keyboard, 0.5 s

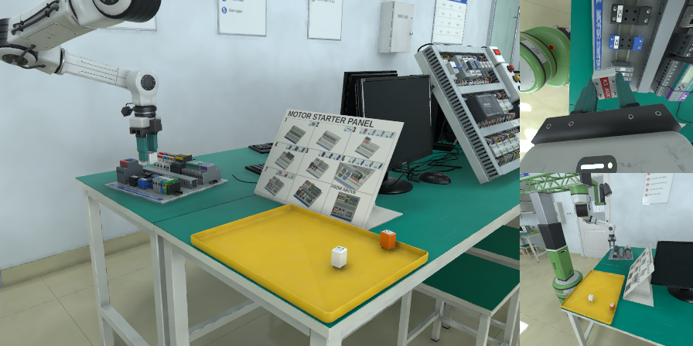R -347 284 1251, 0 100 0, 39 0 92, 35. Base. Camera 418, 0 26 96, 100 0 0

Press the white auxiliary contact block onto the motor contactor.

> a81 r3 w100 e11 x35
